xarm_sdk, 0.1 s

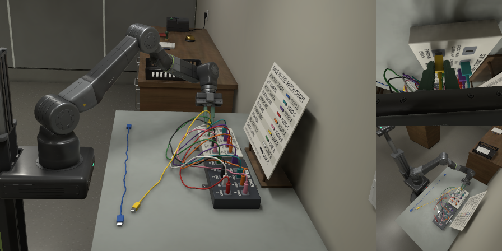R 633 251 936, 0 -62 -79, 100 0 -1, 15. Base. Camera 369 -1478 1664, 9 91 -39, 100 -8 6
arm.set_servo_cartesian([632.5, 251.2, 935.8, -179.6, 38.0, 90.4])
arm.set_gripper_position(114)
base.move(0.0, 0.0, 0.0)

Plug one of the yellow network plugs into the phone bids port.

arm.set_servo_cartesian([632.4, 251.1, 931.0, -179.5, 37.7, 90.5])
arm.set_gripper_position(0)
base.move(0.0, 0.1, 0.0)
